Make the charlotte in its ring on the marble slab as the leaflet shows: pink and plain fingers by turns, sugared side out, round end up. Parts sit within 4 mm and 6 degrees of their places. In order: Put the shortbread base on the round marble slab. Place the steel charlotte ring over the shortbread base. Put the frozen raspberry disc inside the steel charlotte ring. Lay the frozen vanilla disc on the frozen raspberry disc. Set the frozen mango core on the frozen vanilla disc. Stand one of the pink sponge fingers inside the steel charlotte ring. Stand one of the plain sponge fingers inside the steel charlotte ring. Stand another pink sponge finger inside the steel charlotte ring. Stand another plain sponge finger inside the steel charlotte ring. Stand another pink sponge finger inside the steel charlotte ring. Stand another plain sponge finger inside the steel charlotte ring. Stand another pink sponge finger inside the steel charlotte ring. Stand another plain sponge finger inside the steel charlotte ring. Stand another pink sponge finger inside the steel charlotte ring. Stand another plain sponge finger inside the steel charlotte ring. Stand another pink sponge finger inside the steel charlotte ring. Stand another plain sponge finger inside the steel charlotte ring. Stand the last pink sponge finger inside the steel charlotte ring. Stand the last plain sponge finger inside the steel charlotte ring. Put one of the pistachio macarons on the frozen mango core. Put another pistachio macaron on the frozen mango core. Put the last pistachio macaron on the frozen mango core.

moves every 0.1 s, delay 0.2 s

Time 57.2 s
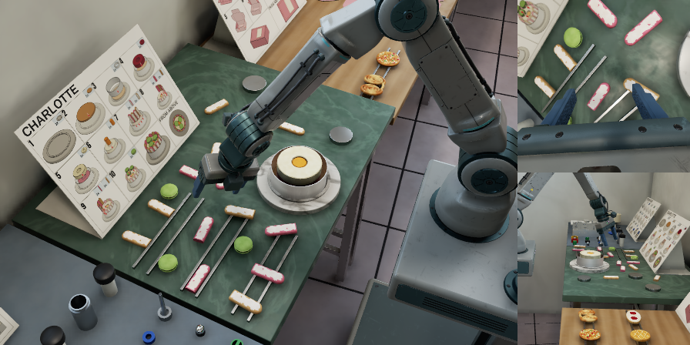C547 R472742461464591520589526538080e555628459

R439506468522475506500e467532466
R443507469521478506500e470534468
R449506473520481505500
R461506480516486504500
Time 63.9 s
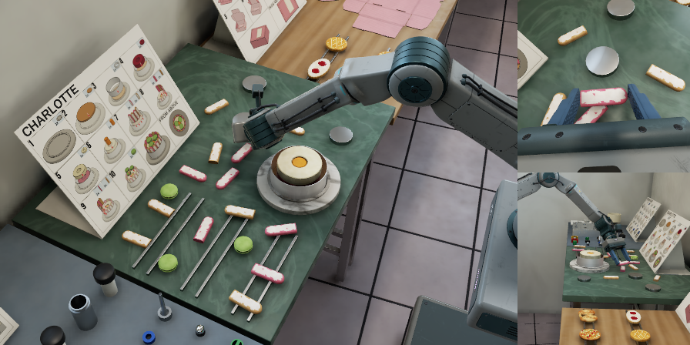C547 R497751524489569572599500516067e569658457

R531506550499515500500
R524508536500511500500
R516508524500508500500
R508506511
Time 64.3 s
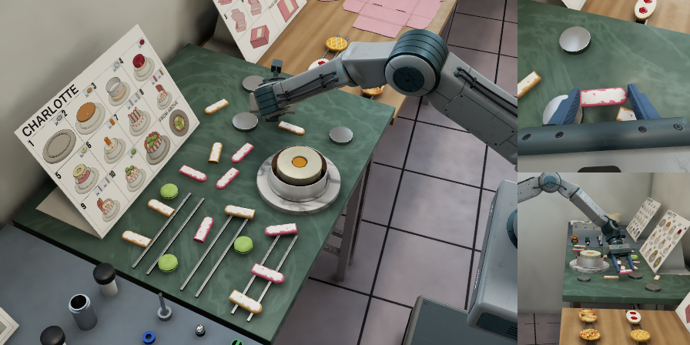C547 R511753547506570571600500492067e571663469

hold
hold
hold
hold
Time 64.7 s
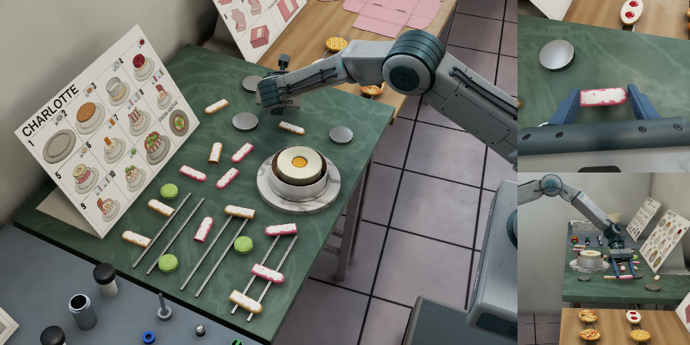C547 R516756554511570570599500485067e571666473

hold
R500505500
R500511500
R500513500
R500510500
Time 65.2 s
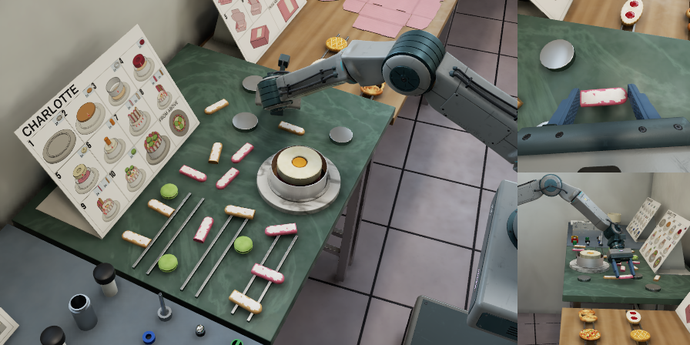C547 R516756554511570571599500485067e571666473

R501507500
R501506500
R500504500
hold
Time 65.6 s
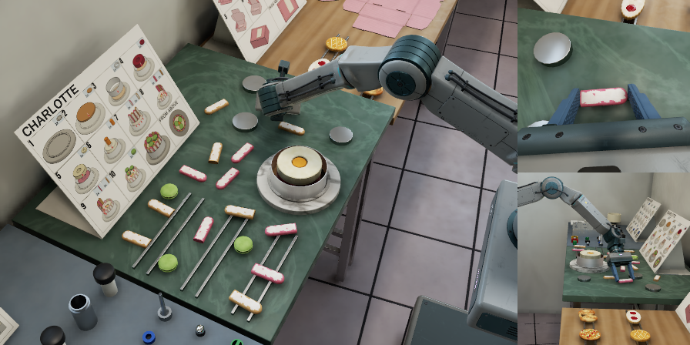C547 R516760554511570571599500485067e570669473

hold
hold
R500500500500500499510
hold
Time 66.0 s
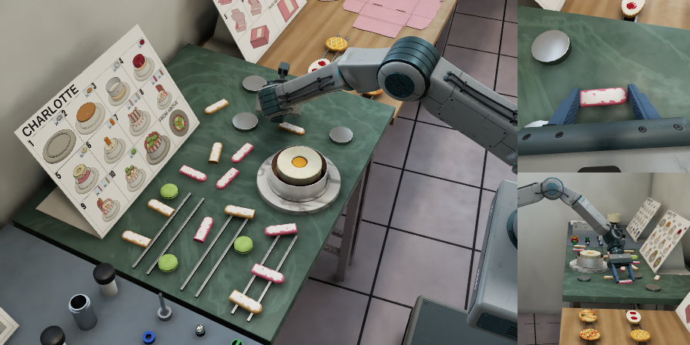C547 R516761554511570571599500485067e569669473

hold
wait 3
R500492500500500501500
R500484501500499501500
R499482504498493500500
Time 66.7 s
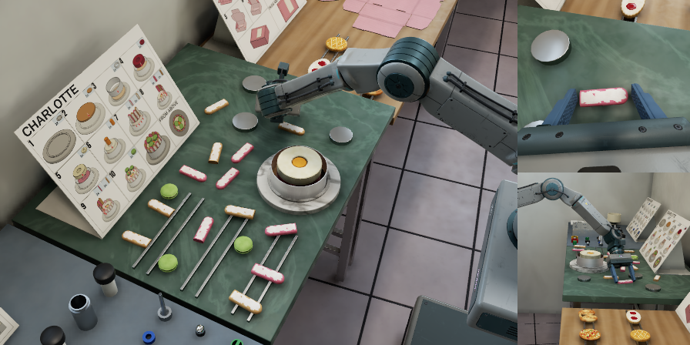C547 R516761554512570571599499485077e569670473

R499488508496484499460
R498494512495474499460
R497498513495466499462e527477522
R498500510496460499500e531479525
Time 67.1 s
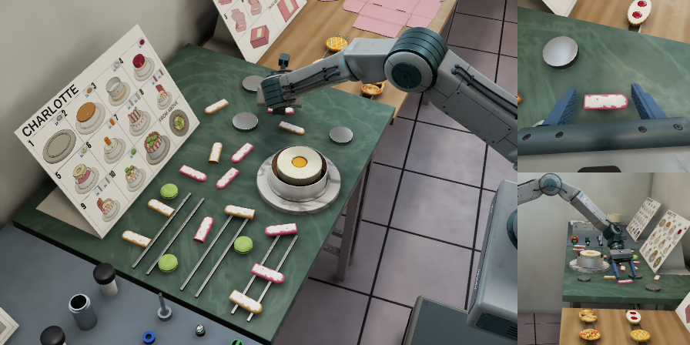C547 R515756555504572569600498495069e573663474

R499501507497457500500
R500501501499457502500
R501501497500459504500e511491505
R503502492501461505500e496496493
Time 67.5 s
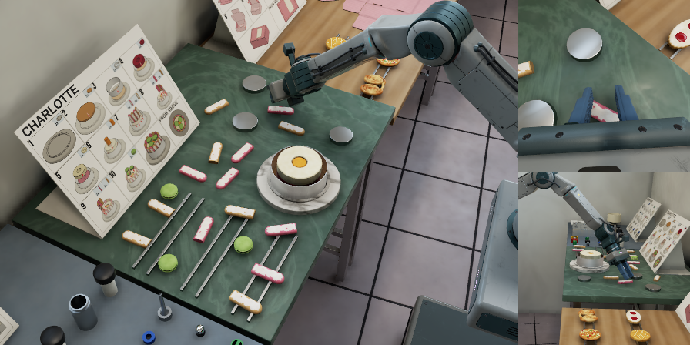C547 R515756559472576559589498546031e585655483

R505501488503463506500
R506499488505466509500
R509499488504469510500
R507500488503475509500
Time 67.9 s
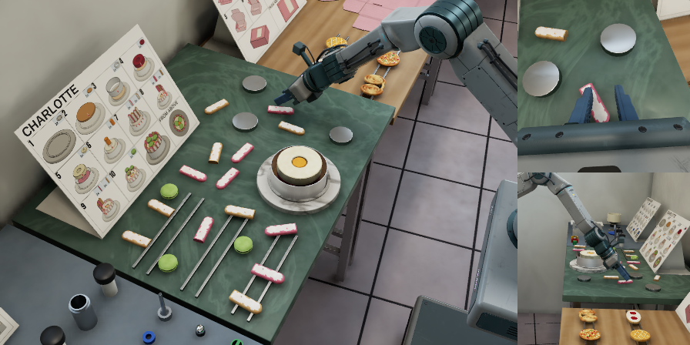C547 R516756557441573535551500586031e587653484

R505500491503483507500
R502501495502491504500
R501500498
hold
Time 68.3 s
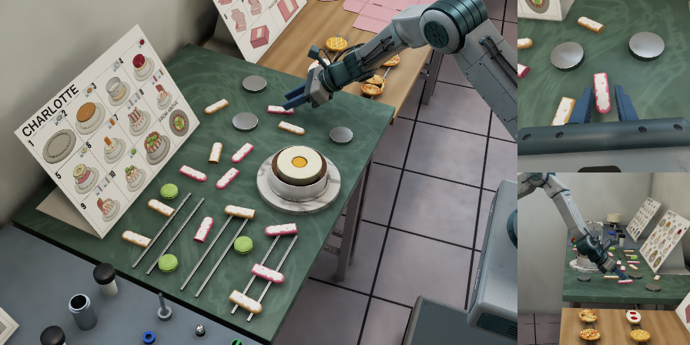C547 R519756552424563515518499598031e591655490

hold
R500507500
R501513500
R501515500
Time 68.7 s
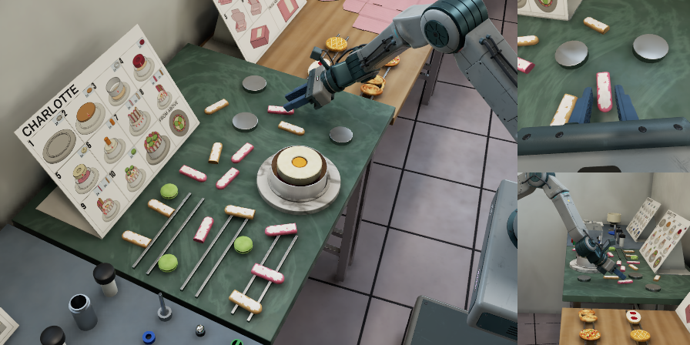C547 R519756552423562513515498599031e591655491

R500510500
hold
hold
R500500500
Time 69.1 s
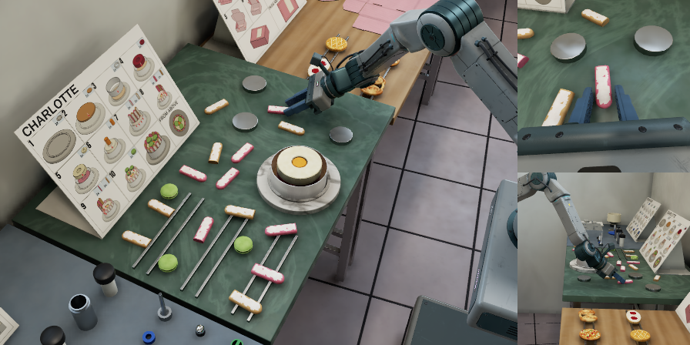C547 R519761552423562513515499599031e590658492

R500500500499500500491
hold
hold
hold
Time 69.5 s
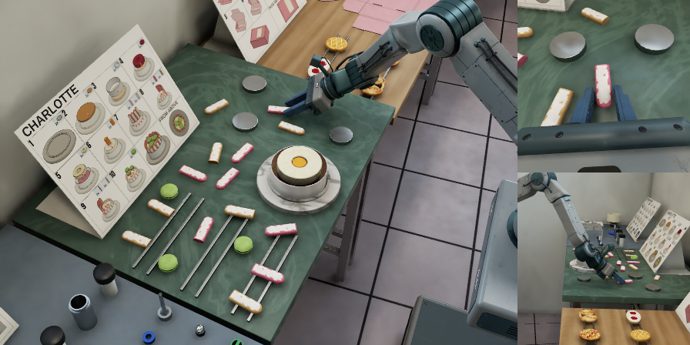C547 R519762551423562513515499599024e590659493

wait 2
R501493499
R501486497498502501500
R503482490492508500500
R505484482484515499500
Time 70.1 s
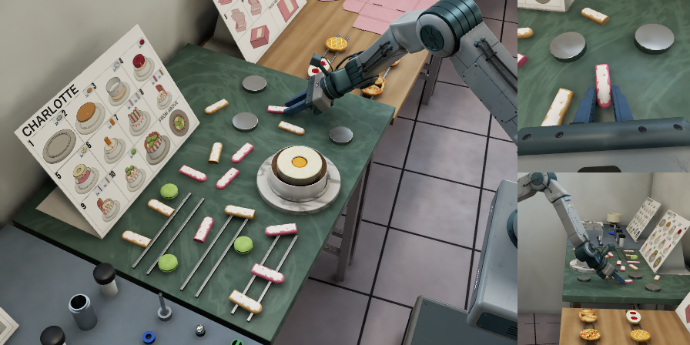C547 R519761551423563512515500599022e590658492

R507482475477522500500
R509481470472528500500
R510480466469532501500
R510479463468535502500
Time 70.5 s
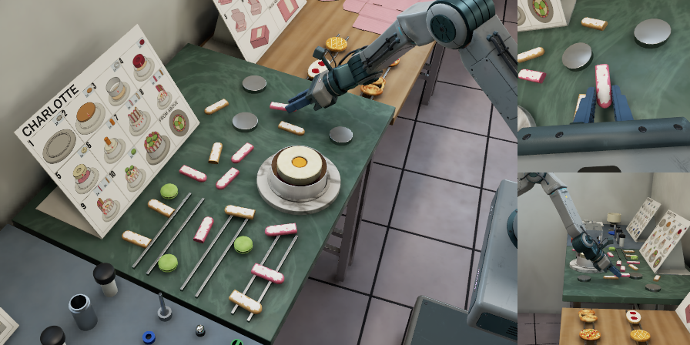C547 R521754545425565515534518592022e593649487

R510480463468536504500
R511480463468537505500
R511481463468538506500
R510481463468539507500
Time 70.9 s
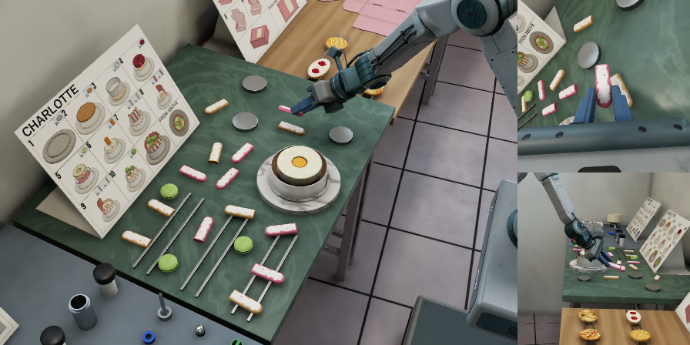C547 R525746531430569520568553551022e600636477

R510482463468539508500
R510483463468539509500
R510484464469539509500
R510485464469539510500
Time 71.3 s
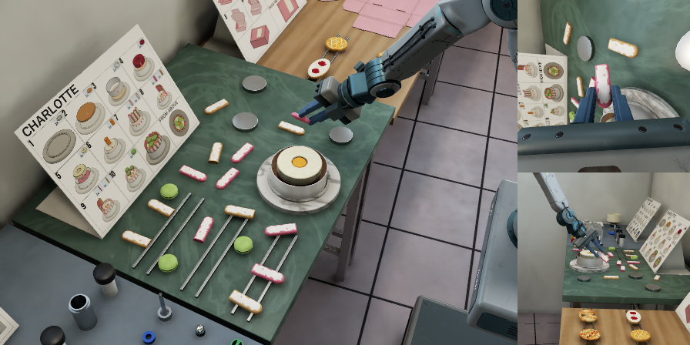C547 R529738516435572526570569483022e607625467

R509486464469539510500
R510487465469539510500
R509489465470538510500
R509491466471538510500
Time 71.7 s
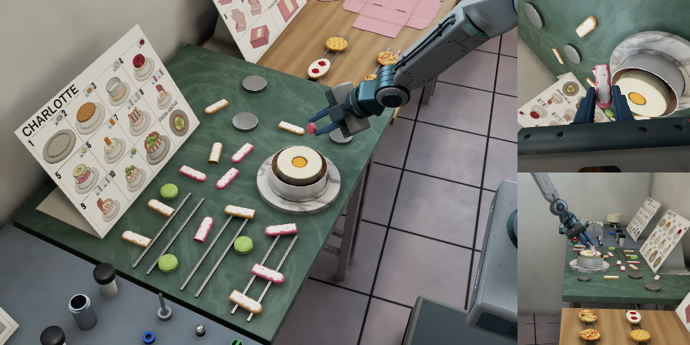C547 R532732501439574529533556424022e614618456

R508495468473536509500
R508499472475532508500
R506505479482524506500
R504509487488515504500
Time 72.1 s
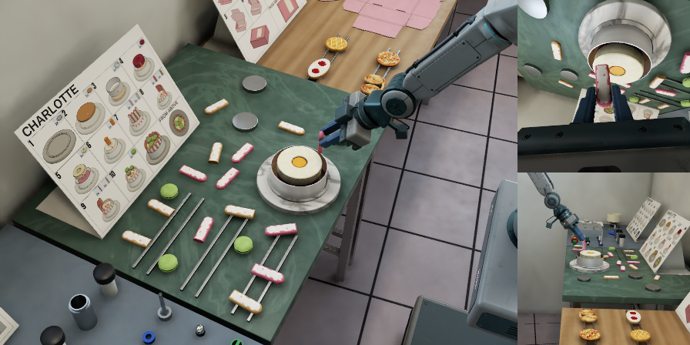C547 R536728487444577529479521404022e619614445

R501507494494507502500
hold
hold
R500500499
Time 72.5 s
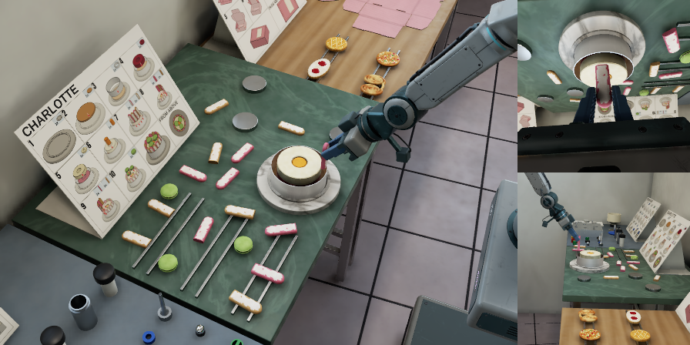C547 R537730480445579528455500411022e619614442

hold
hold
R500505501
R500510500500500501500
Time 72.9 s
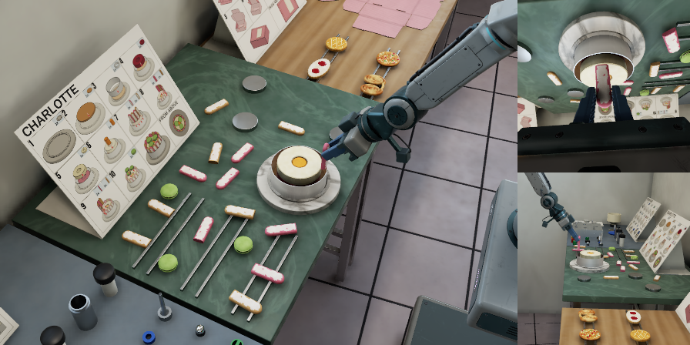C547 R537730480445579528455500411022e618614442

R499516501
R498517501
R499516500
R501514499
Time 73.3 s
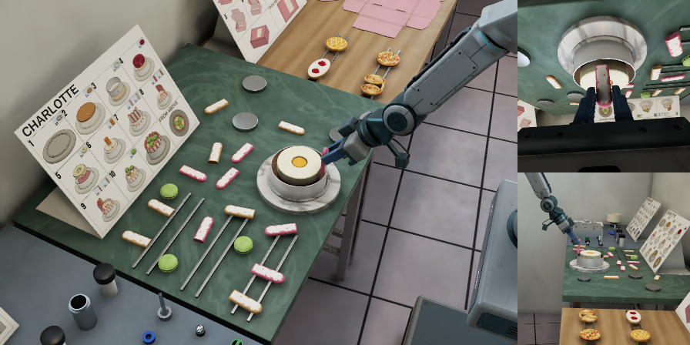C547 R537735480445578528455500411022e616615445

R501515499
R500518500
R499517501
R500513500
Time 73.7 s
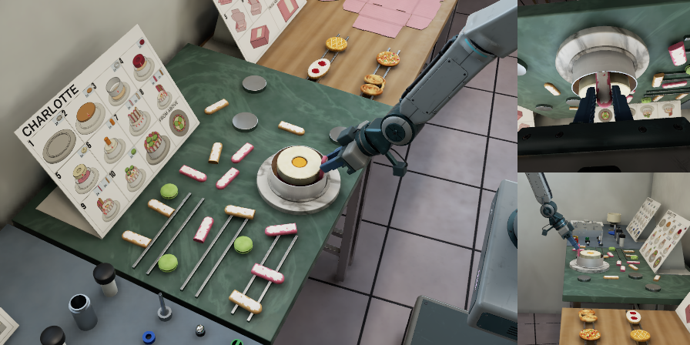C547 R537741480445578528455500411022e611618448

R500506500
hold
hold
hold
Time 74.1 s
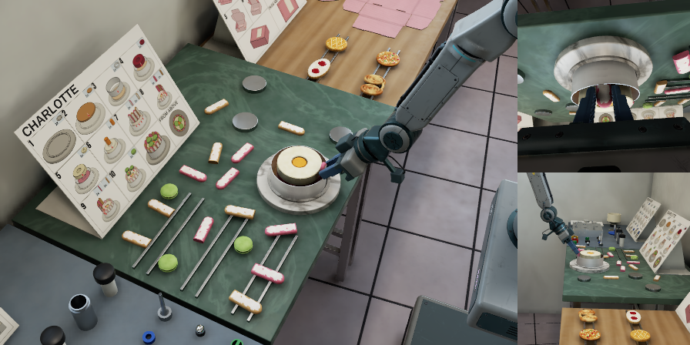C547 R537746480445578528455500411022e606621451

hold
R500500500499500500504
hold
R500500500500500500500
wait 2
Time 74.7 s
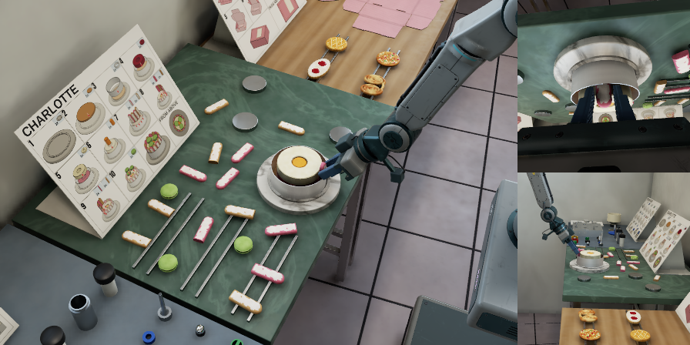C547 R537746480445579527455499411026e606621452

hold
hold
hold
R500493500
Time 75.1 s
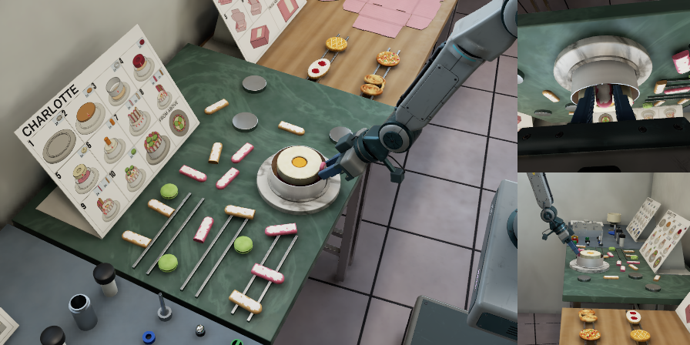C547 R537746480445579528455500411026e606621451

R500484500
R500475500
R498473499500499499500
R488481496497498497500
R475492492493496494505
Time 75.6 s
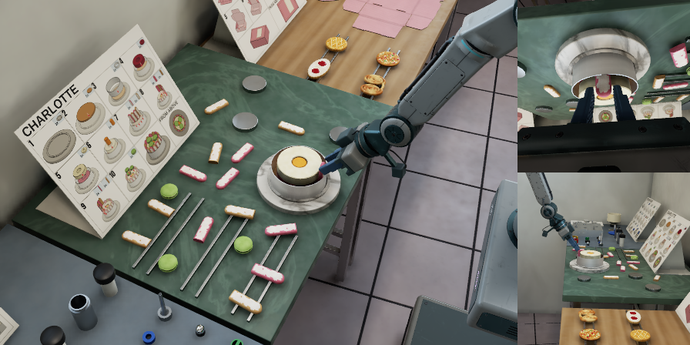C547 R537740480445579528455500411026e611618449

R461503487490494489500
R453508484490492486500
R449512481490492484500
R449514483492493483500
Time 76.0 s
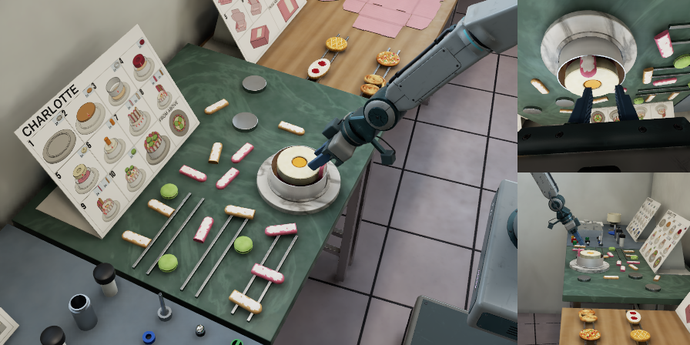C547 R528736478450585518459496409031e609618447

R451516484494493483500
R452517484496494483500
R455518486497495484500
R458519488499496484500
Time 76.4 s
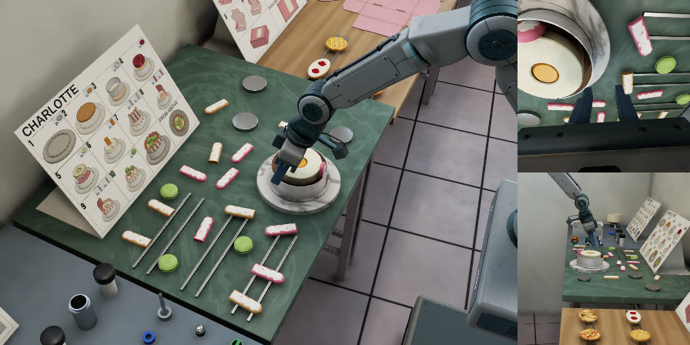C547 R507741471470595503468493406031e589630446

R464521490500497486500
R469521491501497489500
R479520495501498493500
R487517497501499496500
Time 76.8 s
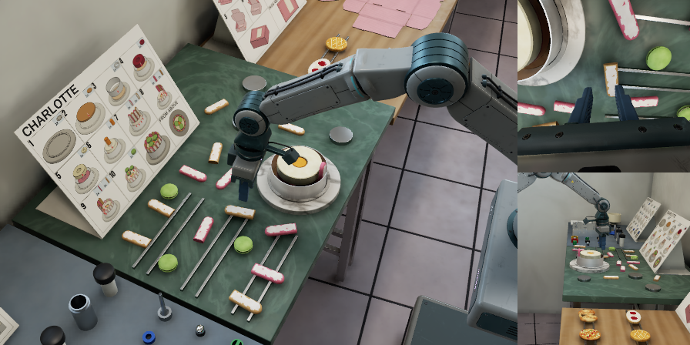C547 R490749466493600500472498404031e570651444

R495511499
R498504499
hold
hold
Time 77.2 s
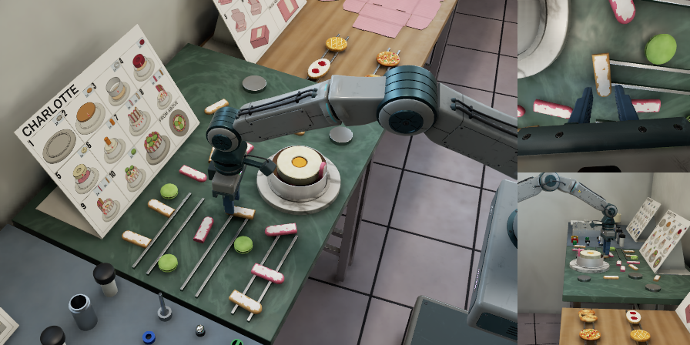C547 R484756465501600501474501403031e562664444

hold
hold
R500499501
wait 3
R500506500
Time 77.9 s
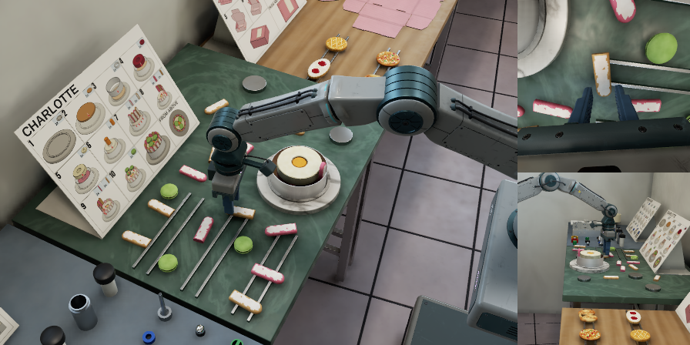C547 R484756465500600501474501403031e562663444

R500512500
R500515500
R500511500
R500506500
hold
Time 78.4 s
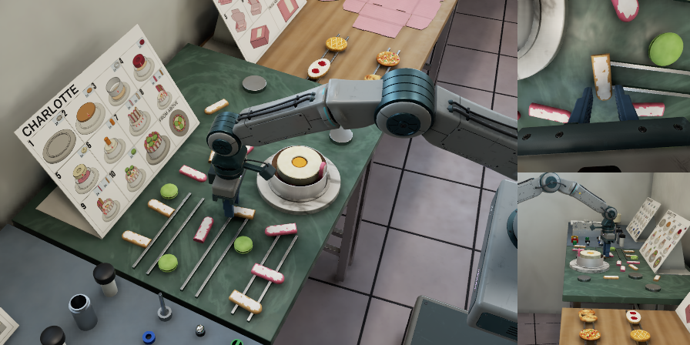C547 R484760465500600501474501403031e562665444

hold
R500499500500500500490
hold
hold
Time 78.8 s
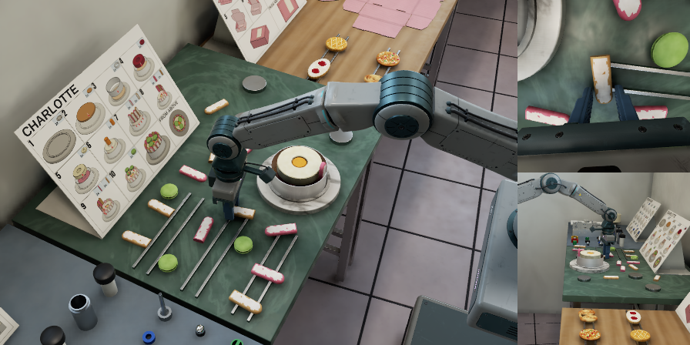C547 R484762465500600501474501403031e561666444

hold
hold
hold
R501492500
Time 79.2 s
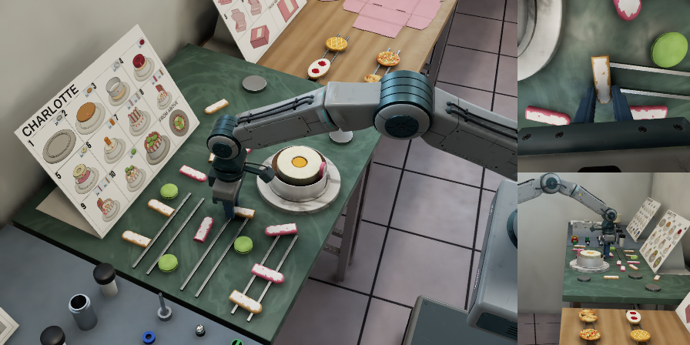C547 R484761465500600501474501403022e561666444

R501484501
R504474503502501503500
R508470506505502506500e516468488
R514467509509503510500
R519469513511503513500
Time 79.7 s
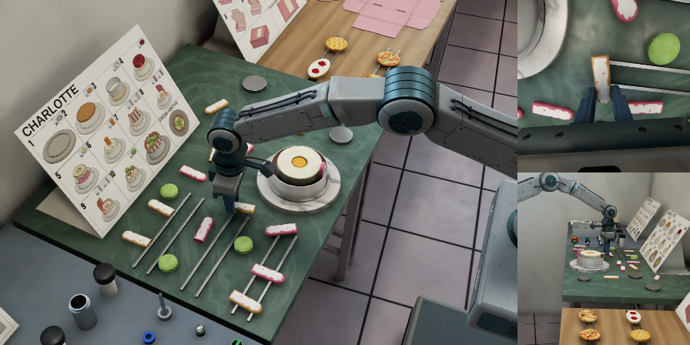C547 R484756465499600502473501404022e563662444

R523471517513502517500
R526474519514500519500
R529477519513498521500
R530480519512496522500
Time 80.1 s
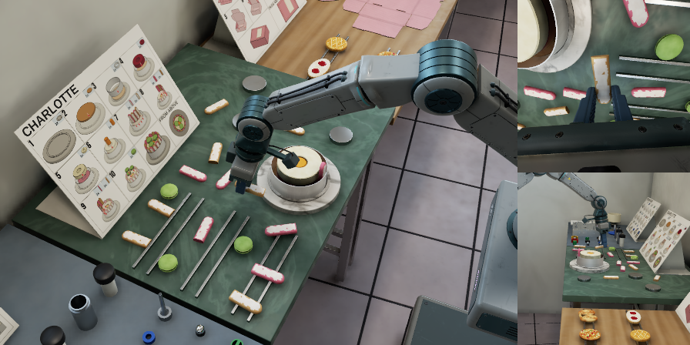C547 R491743470482597516469510405022e575643436

R531483519509495523500
R531485517507493524500
R530487517504491524500
R529489516501490523500
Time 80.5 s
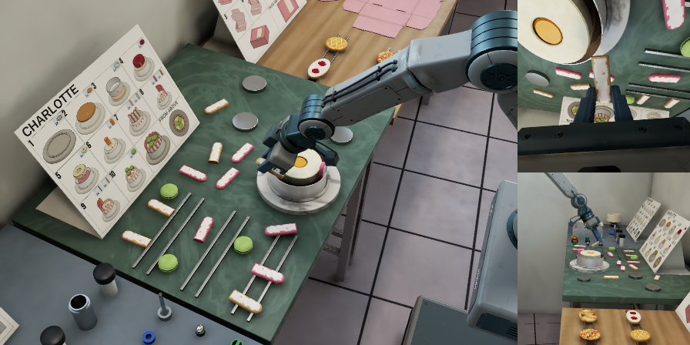C547 R503735478453583530469517406022e591628432

R527489515498490523500
R526490512496490524500
R526492510494490525500
R526493510492490525500e497511538
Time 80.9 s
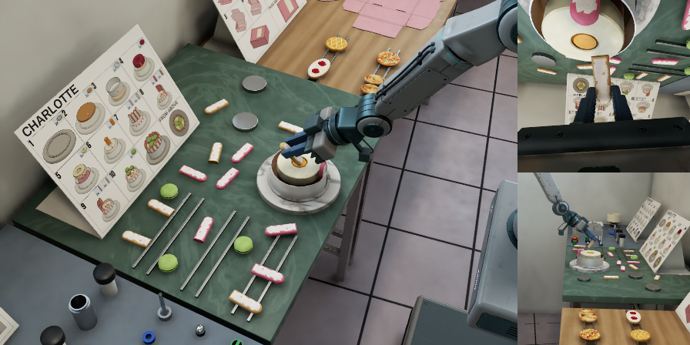C547 R516730484425562524477511403022e604621446

R526495510489491525500
R526496511488491525500
R524499511488493524500
R522502510489494521500
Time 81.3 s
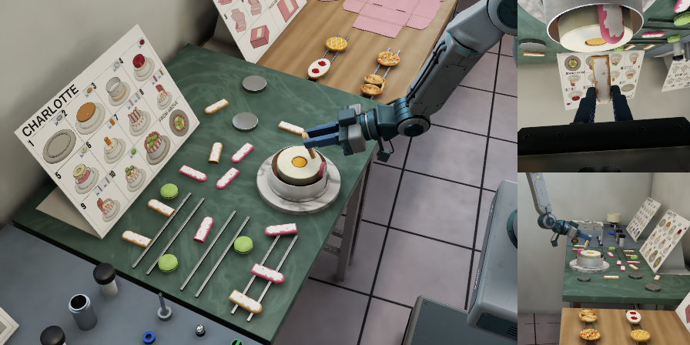C547 R527727487406534508489495401022e605625462

R516506507491496516500
R511508506494498511500
R505506503497499506500
hold
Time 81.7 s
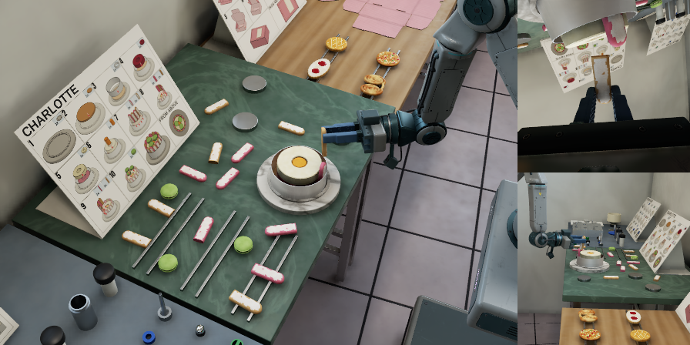C547 R536728491400506497502478402022e601637480

hold
hold
R499505499500502502500
R499510499499504503500
